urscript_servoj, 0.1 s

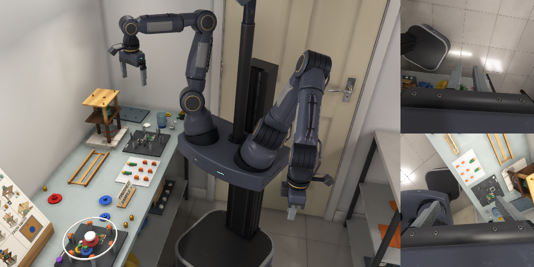R joints 44 -23 18 100 -11 93 -28, 241 -368 509, 0 0 -100, 0 -100 0, 110. L joints 21 3 -12 107 -19 59 95, 320 440 326, 0 0 -100, 86 50 0, 22. Torso joints 583. Base. Camera 1133 722 1165, -64 -52 -56, -64 77 2
servoj([0.7740, -0.4003, 0.3197, 1.7458, -0.1882, 1.6182, -0.4921]) # right
rq_move(0) # right
servoj([0.3733, 0.0582, -0.2168, 1.8751, -0.3281, 1.0354, 1.6541]) # left
rq_move(205) # left
set_torso([0.583])
set_base([0.000, 0.000, 0.0000])

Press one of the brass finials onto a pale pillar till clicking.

servoj([0.7739, -0.4017, 0.3184, 1.7464, -0.1876, 1.6176, -0.4933]) # right
servoj([0.3730, 0.0578, -0.2166, 1.8756, -0.3291, 1.0357, 1.6550]) # left
set_base([0.005, -0.006, 0.0919])
